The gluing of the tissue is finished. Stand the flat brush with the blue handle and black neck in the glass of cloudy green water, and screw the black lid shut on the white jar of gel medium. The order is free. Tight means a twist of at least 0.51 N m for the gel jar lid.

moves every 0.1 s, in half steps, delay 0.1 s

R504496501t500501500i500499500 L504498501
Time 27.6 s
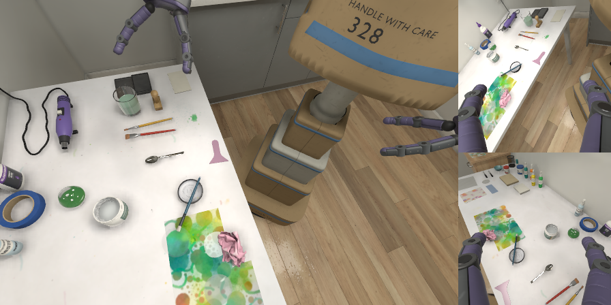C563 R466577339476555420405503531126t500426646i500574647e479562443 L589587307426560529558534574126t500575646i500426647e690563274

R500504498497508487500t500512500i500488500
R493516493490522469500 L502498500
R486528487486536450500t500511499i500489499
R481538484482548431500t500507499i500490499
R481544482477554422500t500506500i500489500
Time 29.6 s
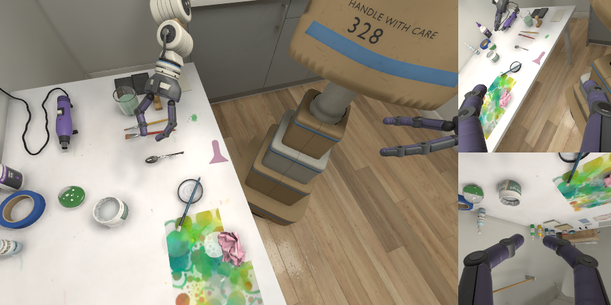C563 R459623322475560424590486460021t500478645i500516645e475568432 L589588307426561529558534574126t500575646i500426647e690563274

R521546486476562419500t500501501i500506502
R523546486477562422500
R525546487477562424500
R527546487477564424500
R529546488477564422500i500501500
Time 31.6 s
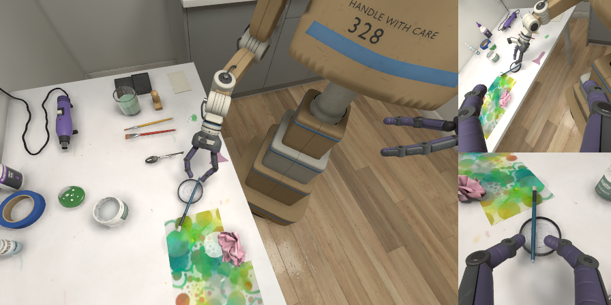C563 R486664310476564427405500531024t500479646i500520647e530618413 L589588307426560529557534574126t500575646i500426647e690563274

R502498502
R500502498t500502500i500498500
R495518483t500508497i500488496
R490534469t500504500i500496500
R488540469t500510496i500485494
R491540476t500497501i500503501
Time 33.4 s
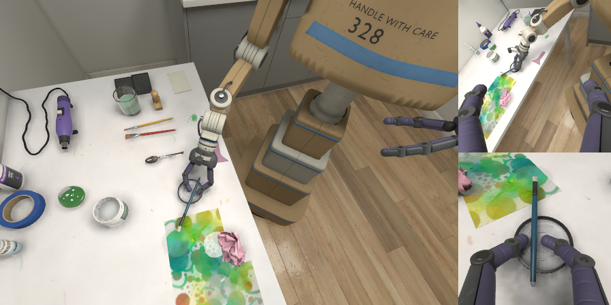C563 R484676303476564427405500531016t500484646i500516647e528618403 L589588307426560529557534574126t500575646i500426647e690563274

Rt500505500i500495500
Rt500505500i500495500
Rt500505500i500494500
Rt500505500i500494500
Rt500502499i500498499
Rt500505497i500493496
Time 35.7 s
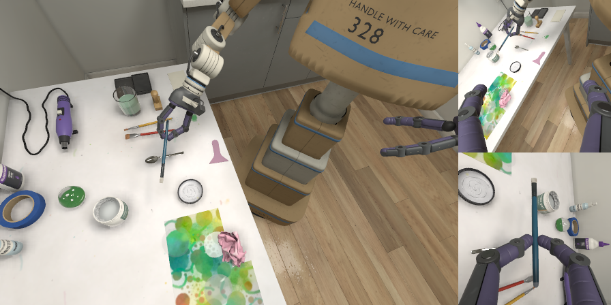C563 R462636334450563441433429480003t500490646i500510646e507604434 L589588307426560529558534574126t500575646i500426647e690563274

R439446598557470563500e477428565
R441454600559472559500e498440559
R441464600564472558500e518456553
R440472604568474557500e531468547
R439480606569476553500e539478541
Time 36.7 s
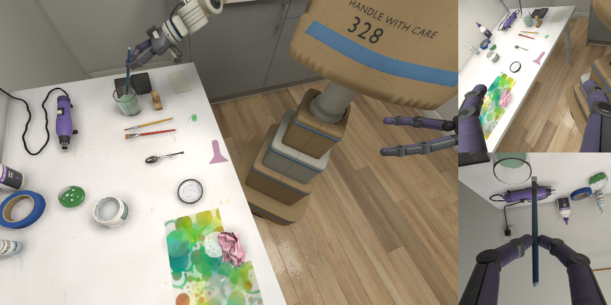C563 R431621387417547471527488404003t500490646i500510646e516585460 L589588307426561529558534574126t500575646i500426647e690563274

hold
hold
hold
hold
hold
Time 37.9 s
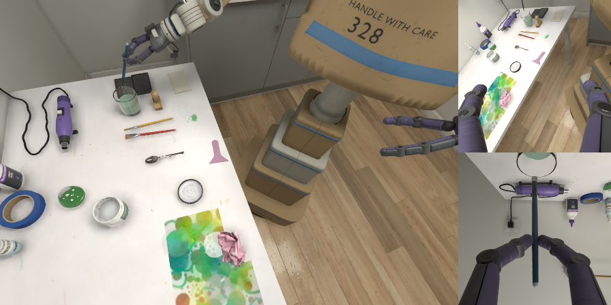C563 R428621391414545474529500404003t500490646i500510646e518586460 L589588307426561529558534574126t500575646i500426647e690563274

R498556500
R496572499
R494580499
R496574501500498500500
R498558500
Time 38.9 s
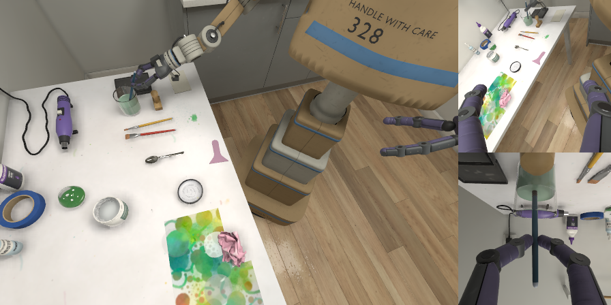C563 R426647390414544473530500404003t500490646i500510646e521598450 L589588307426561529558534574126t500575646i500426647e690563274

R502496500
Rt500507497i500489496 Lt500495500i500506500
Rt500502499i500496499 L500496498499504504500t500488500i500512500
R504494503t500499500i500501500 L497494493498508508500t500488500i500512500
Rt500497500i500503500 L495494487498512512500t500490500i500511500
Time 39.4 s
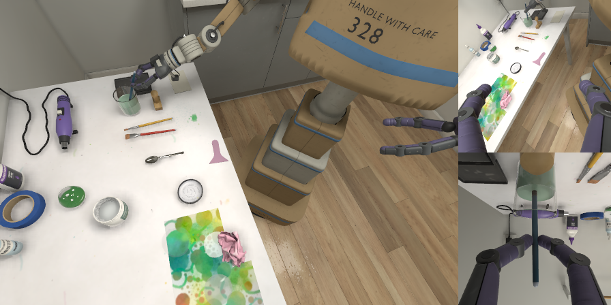C563 R426647390415545473530500404005t500490646i500511647e521598450 L588587306426559531558536573115t500566646i500435647e690563275

R506490501t500495500i500505500 L493494484499514514500t500493500i500504500
R522470504t500482500i500517500 L493492482499514516500t500495500i500504500
R542450506495502497500t500473500i500527500 L491492482496516518500t500500501i500501500
R564442485474508487500t500466500i500535500 L490490480496518522500t500498501i500515501
R580448457452516474500t500471500i500531500e536496512 L488490477497520524500t500500499i500503500
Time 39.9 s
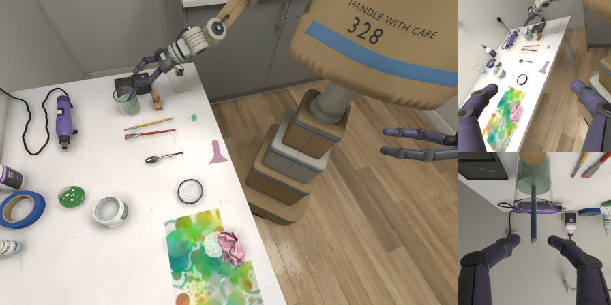C563 R432640391415546473528495404047t500467646i500531647e524596454 L586586302423549540562546563099t500558647i500442647e692567276

R579468433436522464500i500520499 L487490473497520526500t500498499i500504500
R567492420431524459500 L485492472496520528500t500485500i500519499
R563506413428526455500 L483490474496518530500t500499500i500497499
R561512412430528451500 L484490476496518530500
R558516414435530450500 L485490474494518527500
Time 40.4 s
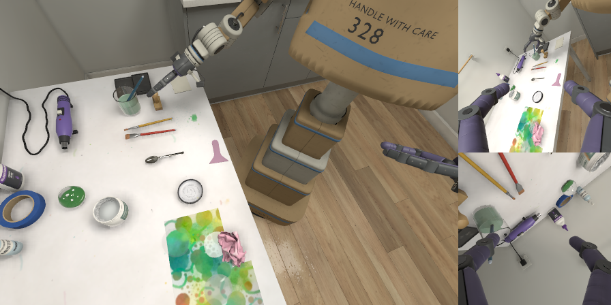C563 R452636370426555460494436423095t500444646i500556647e532600451 L581583295422531554559563550079t500550647i500455647e689571277

R559520412435530448500 L485490474494516529500
R556528407438530444500 L485490474496514530500
R554534407442532443500 L485490474496514530500i500499500
R549540408445534442500 L484490478496514528500
R548542408447534440500 L486492481496512528500
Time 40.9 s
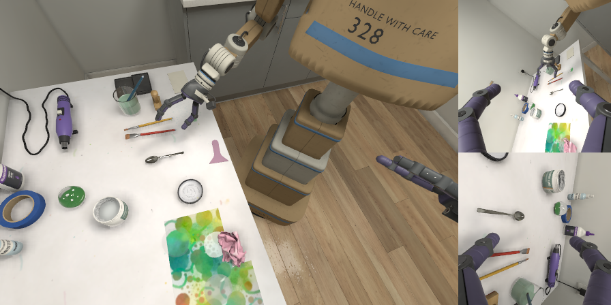C563 R467644345442561447440423477096t500444646i500556647e536611436 L577581287425512565546580539093t500555646i500445646e680572274

R548548406450534435500 L488492481499510526500
R544552407454534435500 L489492483499508522500
R542560404456536434500 L490492488498506518500
R537558410462534435500 L492494490499504516500
R532548425470528445500 L493494493499504514500
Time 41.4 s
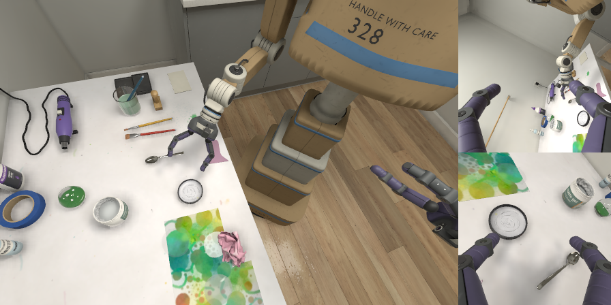C563 R479659318460565435408473529096t500444646i500556647e542618413 L574579282430497571531588535093t500555646i500445646e670570272

R523536448477520461500 L495494493498502510500
R511518476488510479500 L498494500499502506500
hold
R499498504
hold
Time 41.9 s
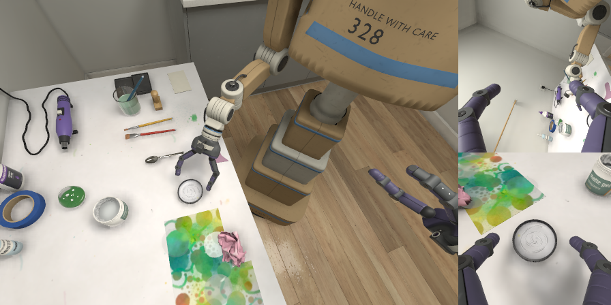C563 R483666308468565431410500543096t500444646i500556647e545619401 L573578281431493572526591534093t500555646i500445646e666568271

R500498502 L500498502
hold
R498498502
R497498504
hold
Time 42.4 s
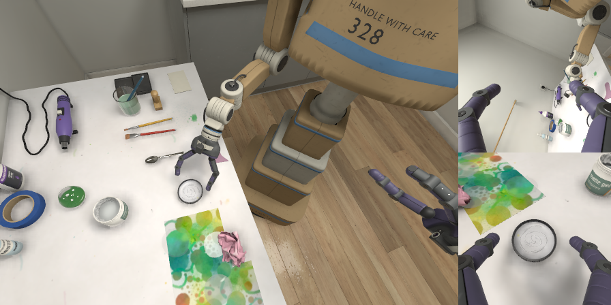C563 R483666308468565431409500542096t500444646i500556647e544619401 L573578281431493572526591534093t500555646i500445646e666568271

hold
hold
R496518491
R489538482
R489542482
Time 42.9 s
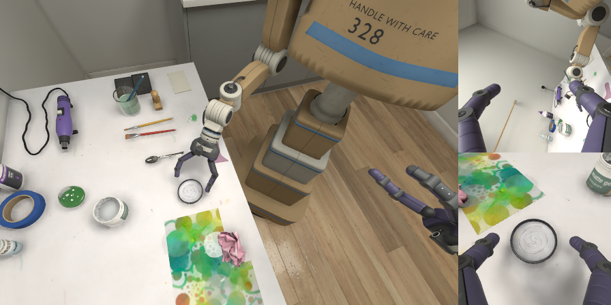C563 R482669306468565431409500542096t500444646i500556647e543619400 L573578281431493572526591534093t500555646i500445646e666568271

R493540486
R496530491
R498520498
hold
R500500502
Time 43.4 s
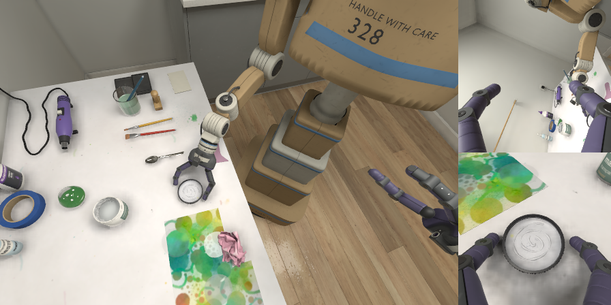C563 R481678303468565431409500542096t500444646i500556647e539619395 L573578281431493572526591534093t500555646i500445646e666568271

hold
hold
Rt500507500i500495500
hold
Ri500495500
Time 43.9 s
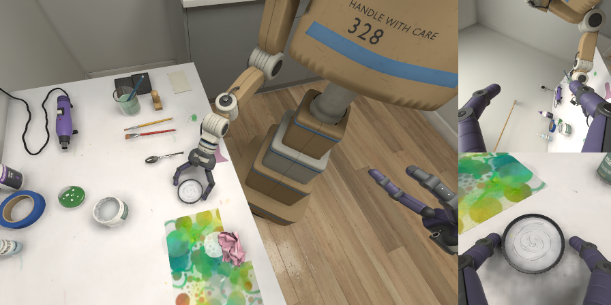C563 R480678303468565431409500542090t500447646i500554646e539619395 L573578281431493572526591534093t500555646i500445646e666568271

Rt500501500i500495500
Ri500495500
Rt500501500i500495500
Rt500502499i500495500
Rt500501500i500499500
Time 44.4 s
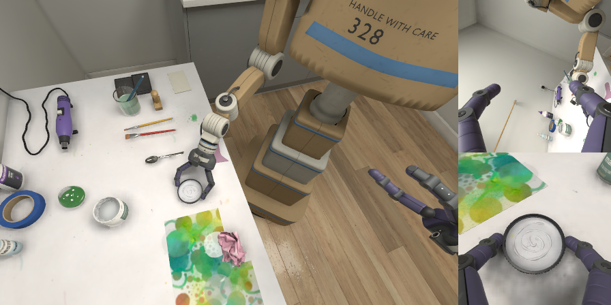C563 R480678303468565431409500542081t500450646i500548646e539619395 L573578281431493572526591534093t500555646i500445646e666568271

Rt500504500i500491500
Rt500510500i500483499
Rt500515499i500476497
Rt500516499
Rt500518499i500476497
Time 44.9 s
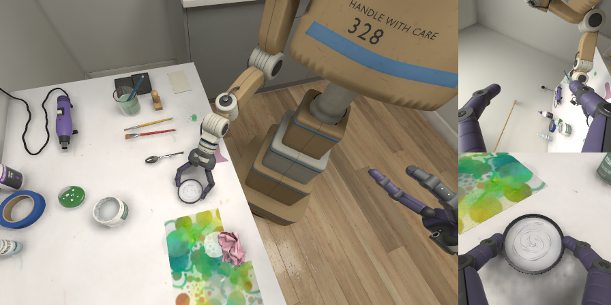C563 R480678303468565431409500542077t500451646i500545646e539619395 L573578281431493572526591534093t500555646i500445646e666568271

Rt500517499
hold
R502492500
R505468495498500500500
R513438488492500498500
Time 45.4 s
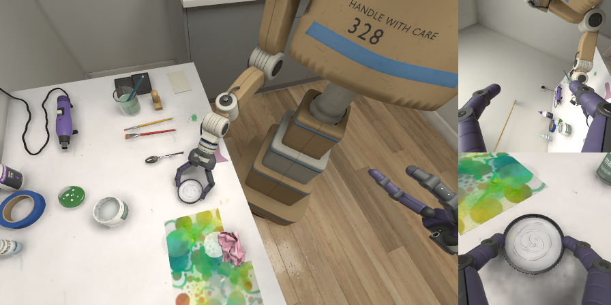C563 R481677303468565431409500542077t500452646i500545646e539619395 L573578281431493572526591534093t500555646i500445646e666568271

R529410486480496496500
R550394486467492491500
R566388487455490489500e534498532
R571394490449488488500
R580394490448486485500
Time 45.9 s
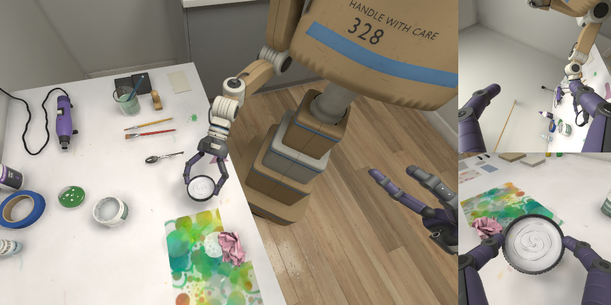C563 R493651299475546415408516536077t500452646i500545646e548619400 L573578281431493572526591534093t500555646i500445646e666568271

R582396490448484485500e517496534
R584398491448482485500e505496536
R587398493448480483500
R589398496448478483500
R591400494450476484500e503498513
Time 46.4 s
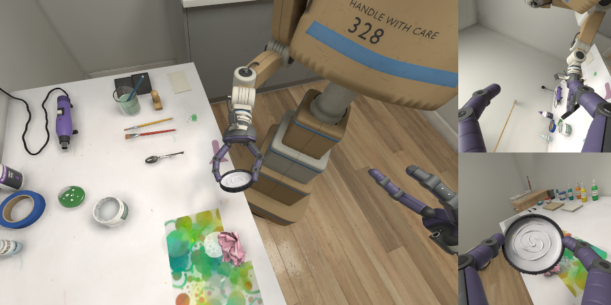C563 R515623296493505400409540509077t500452646i500545646e554617408 L573578281431493572526591534093t500555646i500445646e666568271

R591402494452476484500e498500508
R593404497452474484500e496502499
R596406499452472484500e492504490
R596408499454472484500e492504480
R596410499456472487500e485506472
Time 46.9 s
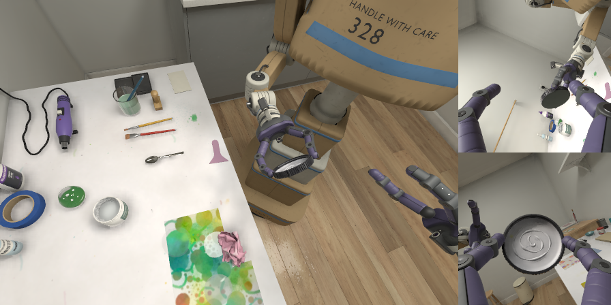C563 R541596294513463408418549469077t500452646i500545646e556617410 L573578281431493572526591534093t500555646i500445646e666568271

R590418500460472488500e485506464
R575432501466476489500e481506465
R555450503475484493500e481504472
R528474504486490497500
R509488504
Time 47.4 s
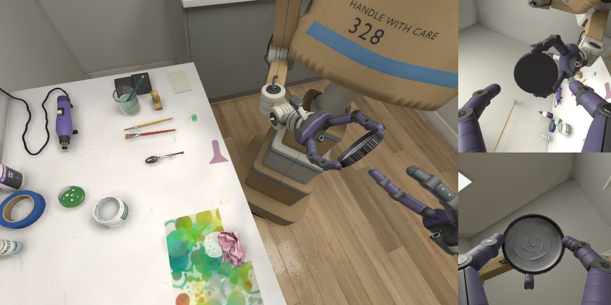C563 R561578294524436427432542440077t500452646i500545646e553618403 L573578281431493572526591534093t500555646i500445646e666568271

hold
hold
L485494523t500499500i500502500
L469492541i500501500
L464492544
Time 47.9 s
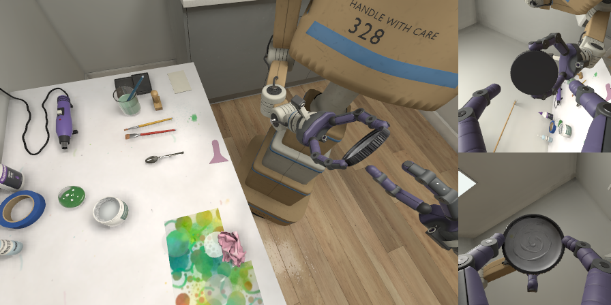C563 R561577294525436428432542439077t500452646i500545646e552618402 L571578284431493572526591534092t500555646i500446646e666569272

L467492540
L475494532
R500498502 L483496521
L491498513
hold
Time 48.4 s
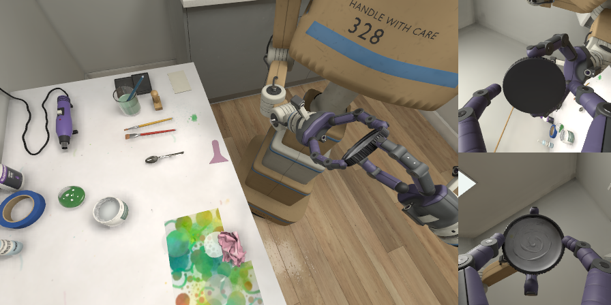C563 R561578294525436428432542439077t500452646i500545646e552618402 L564577291431493572526591534092t500555646i500446646e663574273

hold
hold
hold
hold
L499494506
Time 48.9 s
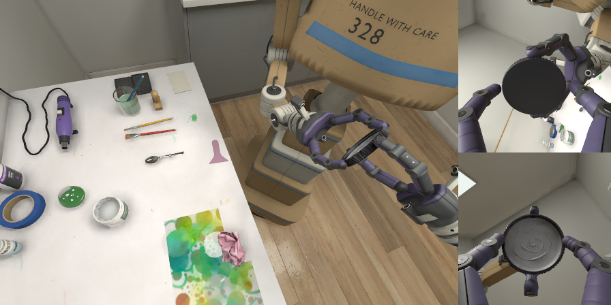C563 R561578294525436428432542439077t500452646i500545646e552618402 L564577291431493572526591534092t500555646i500446646e663574273

hold
hold
L501498504
hold
Lt500496500i500506500
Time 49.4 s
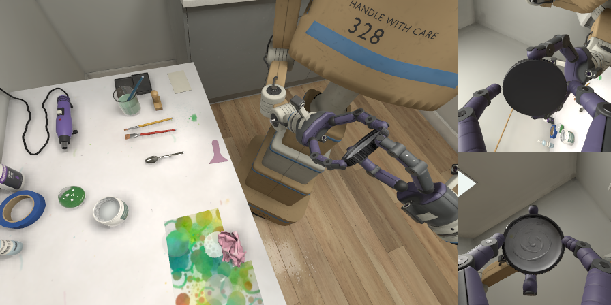C563 R561578294525436428432542439077t500452646i500545646e552618402 L564576292431493572526591534092t500555646i500446646e663575274

hold
Lt500496500
Li500506500
Lt500498500i500506500
Lt500498500i500501500
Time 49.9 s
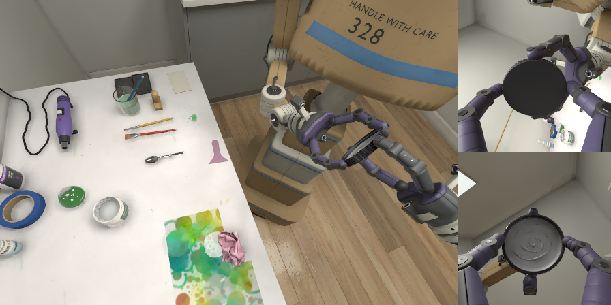C563 R561578294525436428432542439077t500452646i500545646e552618402 L564576292431493572526591534081t500550646i500452646e663575274

Lt500499500
Lt500489500i500518499
Lt500477498i500537494
Lt500467494i500549486
hold
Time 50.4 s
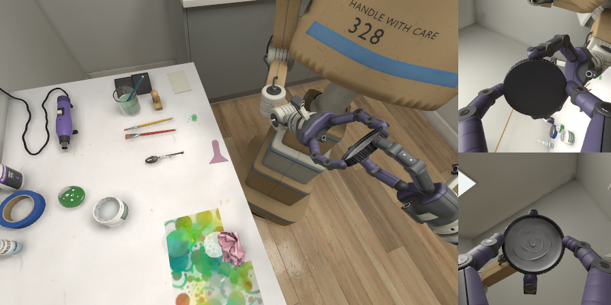C563 R561578294525436428432542439077t500452646i500545646e552618402 L564576292431493572526591534077t500548646i500455647e663575274

Lt500466493i500549485
hold
hold
R499498504t500509500i500488499
Rt500501500i500500501
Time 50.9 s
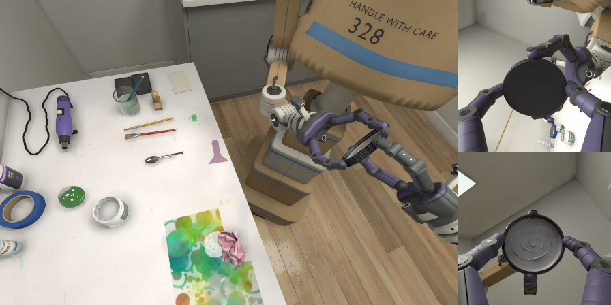C563 R561578294525436428432542439077t500452646i500545646e552618402 L564576292431493572526591534076t500547646i500455646e663575274

R497498505t500498500i500502500
R494498509t500496500i500504500
R476498528t500490500i500510500
R453502548500502500500t500489500i500512500
R423508558504510501500t500494500i500508500
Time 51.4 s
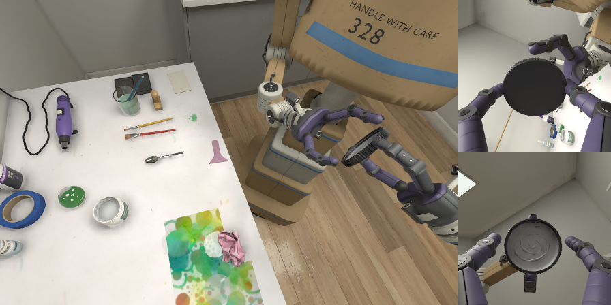C563 R557578298525436427432542440092t500444646i500553647e551618404 L564577292431493572526591534076t500547646i500455646e663575274

R397514554510520502500t500499500 L501498504498500498500
R383520535516530503500t500502500 L511504498497500485500
R377526514520538504500 L522512492494498470500
R376532499523542507500 L531520486490496457500
R376534495525542507500 L538524483488496447500
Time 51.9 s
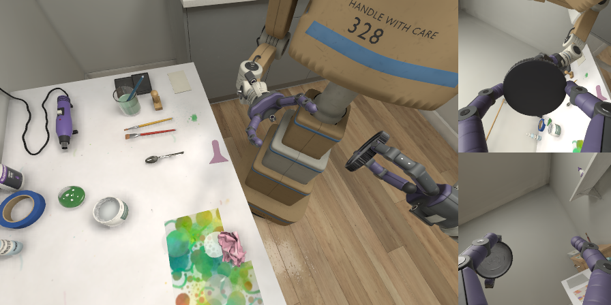C563 R528584306508448415419546464100t500442646i500558647e547617417 L567579290430506572539587531076t500547646i500455646e665572272

R375538495527544506500 L540528484486494438500
R377542493529542506500 L538530485485490434500
R379548492531540508500 L535530489485484434500
R380552490533540509500 L533532488483480435500e494432491
R384556490535538507500 L528532492480478437500e483426492
